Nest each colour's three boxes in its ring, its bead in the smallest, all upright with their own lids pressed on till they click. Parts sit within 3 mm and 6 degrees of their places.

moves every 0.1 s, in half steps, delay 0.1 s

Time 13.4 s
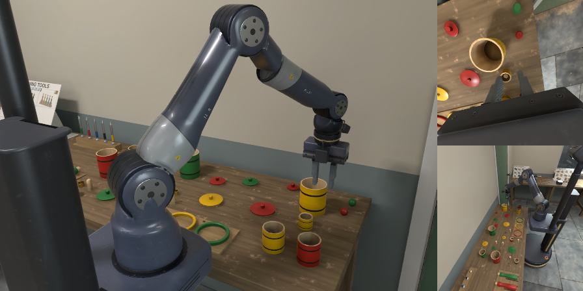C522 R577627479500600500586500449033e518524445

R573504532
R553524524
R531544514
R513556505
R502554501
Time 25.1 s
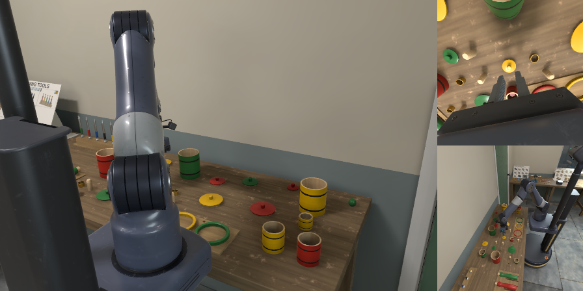C522 R445642532500600500587500450024e453522474

R503508499
hold
R501498498
hold
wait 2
R500508500
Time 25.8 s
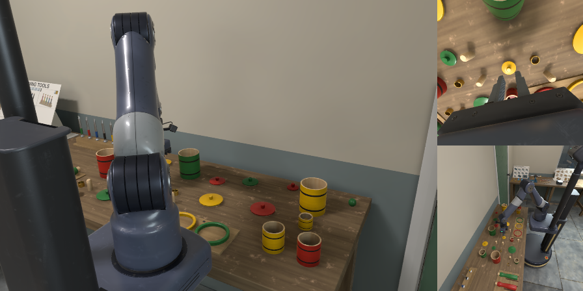C522 R445644532501600500587500450024e453523476

R500518500
R500530500499502502500
R500538500
R501538498
R501532498
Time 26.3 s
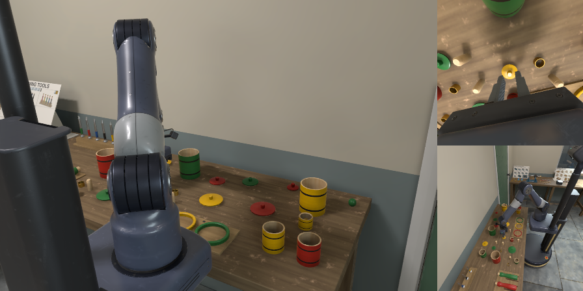C522 R445651532500600500586500449024e453527479

R501522498
R501514498
R501506498
R501502498
hold
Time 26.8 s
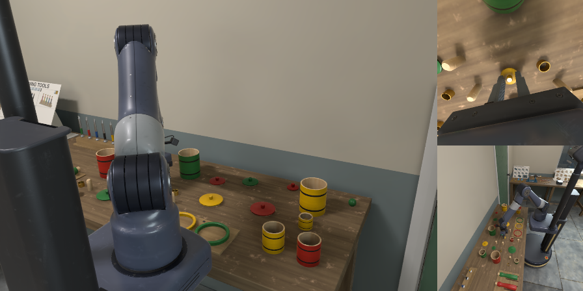C522 R445656532500600500586500449024e452530482

R501498498500500500475
R501498498
hold
hold
hold
